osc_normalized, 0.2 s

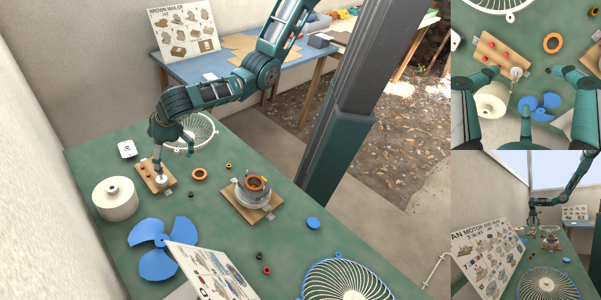R 422 287 917, 1 0 -100, -83 56 -1, 101, tips 0 -58 152, 51 29 152, -51 30 152. Base. Camera 167 792 1479, 11 -71 -69, -98 -20 5

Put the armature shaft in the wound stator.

[0.000, 0.000, 0.000, 0.000, 0.000, 0.000, -0.37, 0.000, 0.000, 0.000, 0.000, 0.000, 0.000, 0.000, 0.000, 0.000, 0.000, 0.000, 0.000]
